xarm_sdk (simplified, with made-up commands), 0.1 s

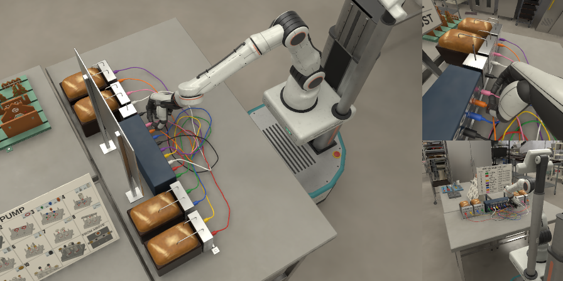R 727 -128 42, 44 16 -88, -5 -98 -20, 0, tips 24 53 155, 26 78 158, 9 62 105, -14 57 94, -30 55 85. Base. Camera 1070 799 1583, -29 -42 -86, -86 51 4
arm.set_servo_cartesian([727.0, -127.5, 41.9, -167.3, -25.3, -8.5])
arm.set_gripper_position(0)
arm.move_thumb(24.1, 53.4, 155.4)
arm.move_index(26.0, 77.7, 157.7)
arm.move_middle(9.2, 62.2, 105.4)
arm.move_ring(-14.1, 57.2, 93.8)
arm.move_little(-30.2, 55.2, 84.8)
base.move(0.0, 0.0, 0.0)

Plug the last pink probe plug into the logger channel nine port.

arm.set_servo_cartesian([727.2, -127.5, 42.1, -167.3, -25.3, -8.5])
arm.set_gripper_position(1)
arm.move_thumb(26.1, 66.4, 148.4)
arm.move_index(29.1, 64.7, 149.7)
arm.move_middle(9.2, 61.2, 100.4)
arm.move_ring(-14.1, 57.2, 90.0)
arm.move_little(-29.2, 55.2, 80.8)
base.move(0.1, 0.0, 0.0)
